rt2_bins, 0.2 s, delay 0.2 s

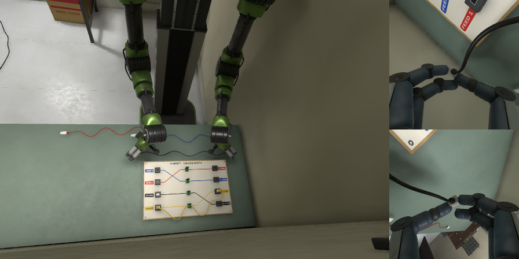R 495 -247 102, 31 -60 -74, 76 -31 57, 6, tips 0 -12 131, 12 14 132, -12 7 129. L 500 251 103, 31 61 -72, -78 -27 -57, 0, tips 0 9 129, 12 -16 133, -12 0 129. Base. Camera 844 -161 1162, -40 20 -89, 8 98 18

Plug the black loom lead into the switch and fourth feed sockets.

0 121 128 104 126 151 121 255 128 128 128 128 128 128 128 128 128 123 128 105 129 151 134 255 128 128 128 128 128 128 128 128 128 128 128 128
